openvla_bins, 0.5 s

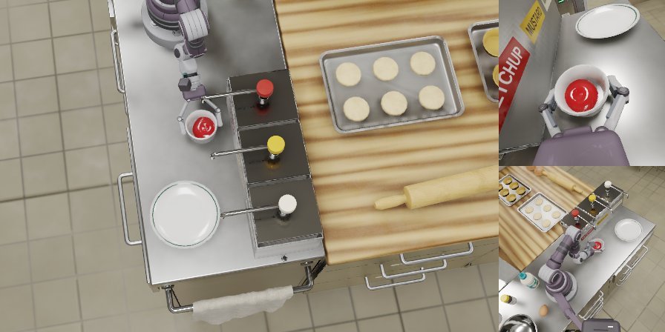R -116 -94 1796, 20 96 20, -97 23 -11, 77. Camera 1717, 3 -30 -95

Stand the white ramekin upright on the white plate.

125 131 118 129 130 133 185
